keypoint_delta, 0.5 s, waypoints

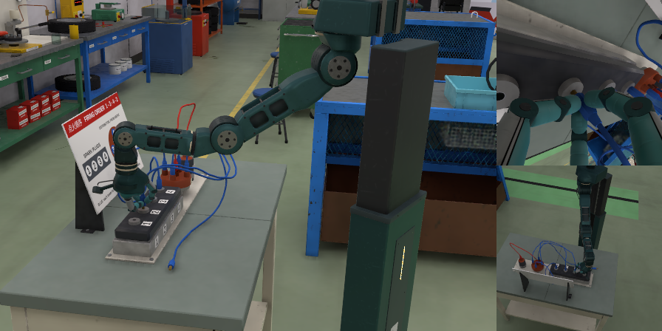R -292 689 1582, 15 79 60, 22 -62 76, 8, tips 0 -7 148, 13 8 151, -13 7 151. Base. Camera 1659, 1 34 94, 100 -3 0

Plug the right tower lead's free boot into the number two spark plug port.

R501515502501494505498504493t500503499i477493486m524492485
